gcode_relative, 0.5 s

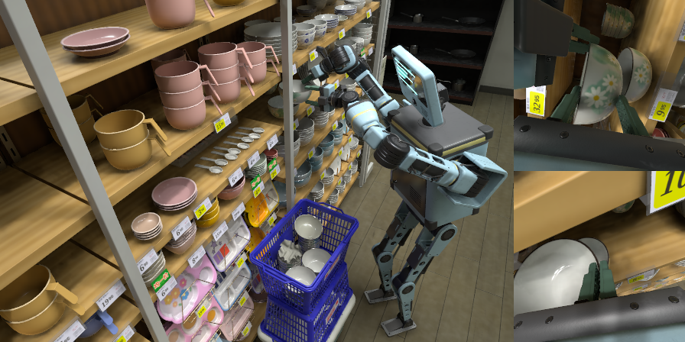R 437 -390 1463, 52 -57 -63, -79 -60 -10, 5. L 455 -298 1436, 61 -79 -7, -3 7 -100, 57. Camera 961 1104 2113, -14 -80 -59, -97 22 -7

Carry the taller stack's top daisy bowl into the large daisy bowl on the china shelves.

T1 G91 G1 X13.3 Y-15.2 Z-13.7 A-1.5 B-1.5 C-11.1 S0.0
T2 G91 G1 X24.1 Y-18.8 Z-11.3 A-2.7 B-1.8 C-7.7 S56.6
